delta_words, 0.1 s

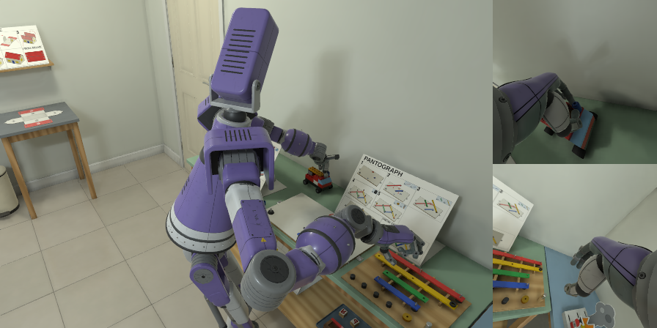R 421 689 714, 41 91 -5, 91 -40 13, 42, tips 15 18 124, 24 75 125, 6 76 125, -10 40 66. L 398 915 1526, 20 98 0, -22 4 -97, 3, tips 17 -33 107, 18 -58 108, 7 -45 63, -10 -43 56. Base. Camera 981, 0 48 87, 100 1 0

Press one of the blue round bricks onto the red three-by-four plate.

R right 0 close 1t500500500i500500500r500500500 L down 1 open 3t500503501i500497500m500500500r500500500 B500500500
